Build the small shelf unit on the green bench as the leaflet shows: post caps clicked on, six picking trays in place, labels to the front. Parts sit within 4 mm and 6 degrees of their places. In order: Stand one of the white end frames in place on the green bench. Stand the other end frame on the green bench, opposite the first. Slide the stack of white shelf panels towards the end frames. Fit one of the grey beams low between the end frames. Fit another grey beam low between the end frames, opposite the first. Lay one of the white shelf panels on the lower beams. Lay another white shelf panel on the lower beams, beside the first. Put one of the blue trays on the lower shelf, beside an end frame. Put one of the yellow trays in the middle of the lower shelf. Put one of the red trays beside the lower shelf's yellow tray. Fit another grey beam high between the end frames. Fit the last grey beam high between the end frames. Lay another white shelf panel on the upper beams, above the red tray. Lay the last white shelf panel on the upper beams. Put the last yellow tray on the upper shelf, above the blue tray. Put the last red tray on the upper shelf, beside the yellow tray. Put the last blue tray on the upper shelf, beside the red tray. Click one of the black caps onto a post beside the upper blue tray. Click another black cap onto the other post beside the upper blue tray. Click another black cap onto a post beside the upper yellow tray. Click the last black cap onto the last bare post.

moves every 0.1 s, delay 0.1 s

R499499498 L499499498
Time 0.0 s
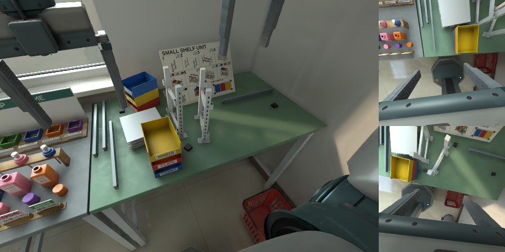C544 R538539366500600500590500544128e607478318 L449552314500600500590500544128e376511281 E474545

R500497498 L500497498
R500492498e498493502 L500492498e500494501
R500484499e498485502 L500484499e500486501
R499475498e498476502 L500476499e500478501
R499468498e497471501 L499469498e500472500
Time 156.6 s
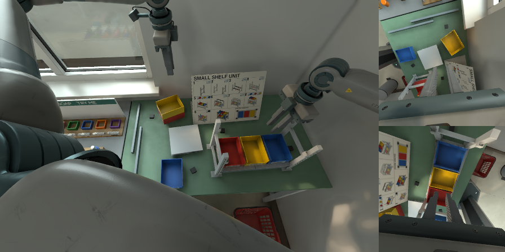C558 R586638336486599498520501402022e645562268 L480611386506600500499500600025e397530357 E527558

R567486472501494492500 L468546503501476497503
R566486472501494492500 L468547503501476497500
R563486473501494493500e518484461 L468546503501475497500
R553489478501495494500 L467546504502475497500
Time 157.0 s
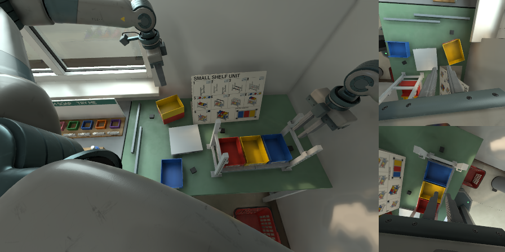C558 R610633326496600499528500404022e655556251 L469628388509600503469500595028e386540352 E527558

R540491483 L467546504502475497500
R523494490500498497500 L467546504502475497500
R511497495 L467546504502475497500
L466547504503476497500e488514490
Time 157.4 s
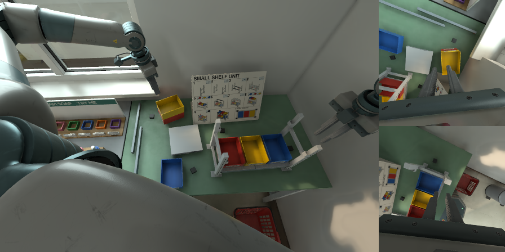C558 R622631322499600500531500405022e658554245 L459642390511599507447500584028e381545348 E527558

L466547504503476498503e490513491
L466546504503476498500
L467545504503475498500
L467546503503475498500
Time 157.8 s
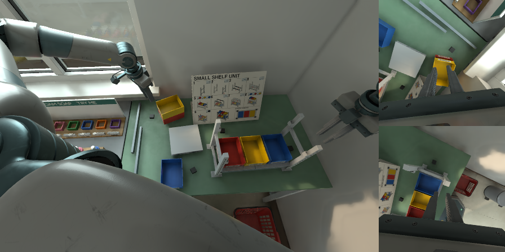C558 R623631321500600500531499405022e658554244 L447659391511599513423500564028e376551344 E527558

L466546503503475498500
L466546504503475499500
L466546504503476499500
L466546504504476499500
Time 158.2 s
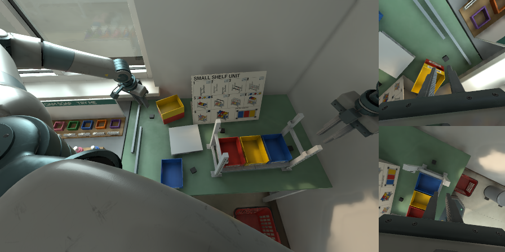C558 R623630321500600500531499405022e658554244 L436675393508598518408500540031e375557342 E527558

L466546504504476500500e507517504
L466545503504475500500
L467544503504476500500
L471538502503479500500
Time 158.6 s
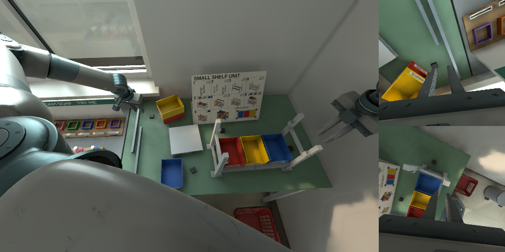C558 R623630321500600500531499405022e658553244 L427688395504597523402500517031e377561343 E527558

L477530502503484500500
L486517501502490500500
hold
hold
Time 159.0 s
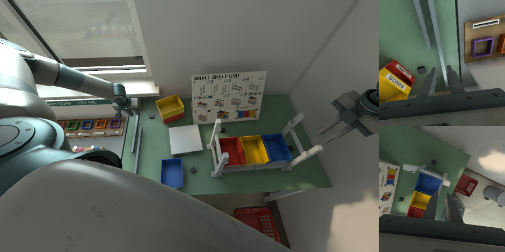C558 R623630321501600500531499405022e658553244 L418699396499597526400500497031e379567343 E527558

hold
L500499499
hold
L500503499
L500509499
